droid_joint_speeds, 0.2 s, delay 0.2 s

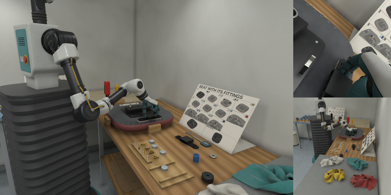R joints -2 23 112 5 -75 31, 430 -365 72, 0 0 -100, 92 -38 0, 46, tips 15 16 124, 23 78 125, 7 78 125, -10 43 56, -22 42 51. Torso joints 399. Base. Camera -408 -1043 473, 74 62 -26, 65 -76 2

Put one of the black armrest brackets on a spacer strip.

[0.00, -0.01, 0.00, -0.01, 0.00, 0.00, 0.67, 0.000, 0.000, 0.000, 0.000, 0.000, 0.000, 0.000, 0.000, 0.000, 0.000, 0.000, 0.000, 0.000, 0.000, 0.000, 0.000, 0.000, 0.000, 0.00]
